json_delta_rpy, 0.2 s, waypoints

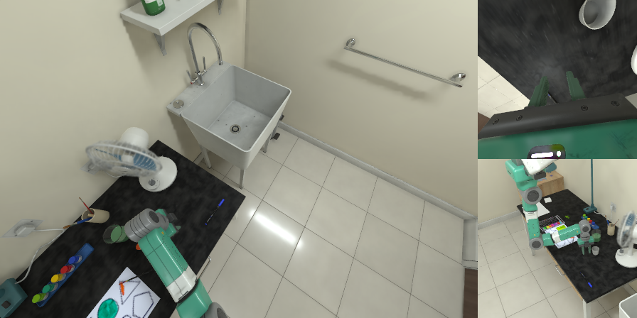R 130 290 116, 8 -1 -100, 28 96 1, 36. Base. Camera 251 33 869, 36 23 -91, 55 -84 0

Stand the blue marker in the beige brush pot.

{"arm": {"position": {"x": 38.6, "y": -45.6, "z": -18.9}, "rotation": {"roll": -4.2, "pitch": -12.6, "yaw": 8.0}}, "base": {"forward": -0.1, "left": 0.0, "turn_left": 0.0}}
